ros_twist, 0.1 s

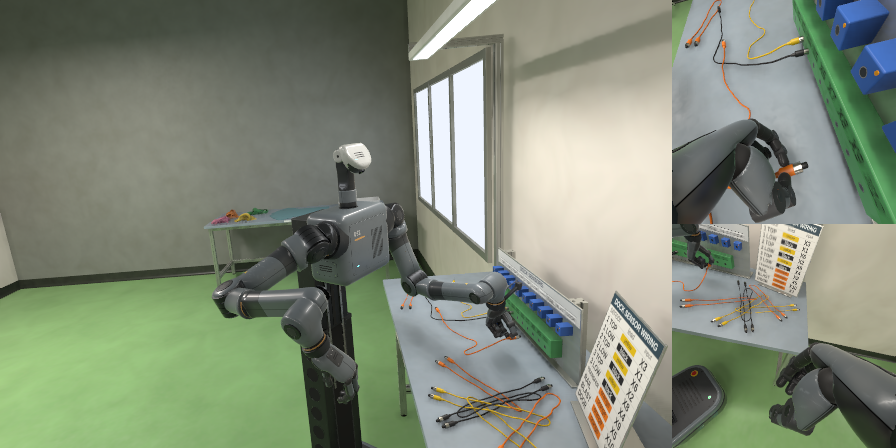R 335 -470 244, -38 17 -91, 89 34 -31, 24, tips 17 26 124, 25 67 125, 6 67 125, -14 67 121. L 535 241 87, 56 -10 -82, 68 -51 53, 1, tips 18 -32 108, 25 -56 110, 6 -45 63, -14 -43 56. Base. Camera 944 -1156 849, -62 75 -22, 78 62 -9

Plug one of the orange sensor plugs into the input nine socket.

right_twist: {linear: {x: 0.000, y: 0.000, z: 0.000}, angular: {x: 0.00, y: 0.00, z: 0.00}}
right_gripper: {position: 0.024}
right_thumb: {thumb_x: 0.000, thumb_y: 0.000, thumb_z: 0.000}
right_index: {index_x: 0.000, index_y: 0.000, index_z: 0.000}
right_middle: {middle_x: 0.000, middle_y: 0.000, middle_z: 0.000}
right_ring: {ring_x: 0.000, ring_y: 0.000, ring_z: 0.000}
left_twist: {linear: {x: 0.091, y: 0.077, z: -0.063}, angular: {x: 0.11, y: 0.15, z: 0.20}}
left_gripper: {position: 0.000}
left_thumb: {thumb_x: 0.000, thumb_y: 0.000, thumb_z: 0.000}
left_index: {index_x: 0.000, index_y: 0.000, index_z: 0.000}
left_middle: {middle_x: 0.000, middle_y: 0.000, middle_z: 0.000}
left_ring: {ring_x: 0.000, ring_y: 0.000, ring_z: 0.000}
cmd_vel: {linear: {x: 0.000, y: 0.000}, angular: {z: 0.00}}
